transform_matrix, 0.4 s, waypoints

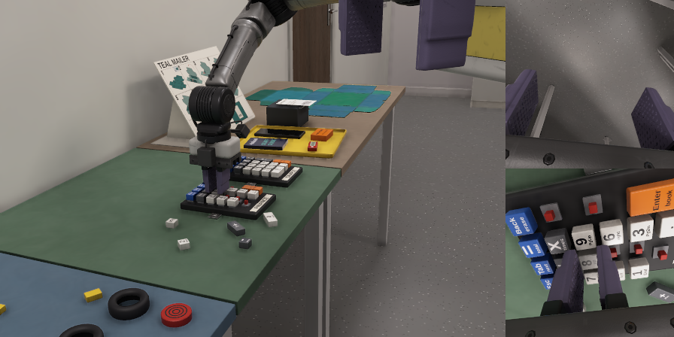R 364 -432 807, 0 0 -100, -70 71 0, 17. L 402 200 1155, 0 0 -100, 0 -100 0, 94. Camera 677 563 1207, -35 -88 -33, -92 38 -4
right matrix: -0.714 -0.700 0.000 0.364 -0.700 0.714 0.000 -0.432 0.000 0.000 -1.000 0.807; gripper: 0.017
left matrix: 1.000 0.000 0.000 0.402 0.000 -1.000 0.000 0.200 0.000 0.000 -1.000 1.155; gripper: 0.094

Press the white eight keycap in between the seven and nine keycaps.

right matrix: -0.715 -0.699 0.000 0.364 -0.699 0.715 -0.001 -0.433 0.000 0.000 -1.000 0.810; gripper: 0.007
left matrix: 1.000 0.000 0.000 0.402 0.000 -1.000 0.000 0.199 0.000 0.000 -1.000 1.155
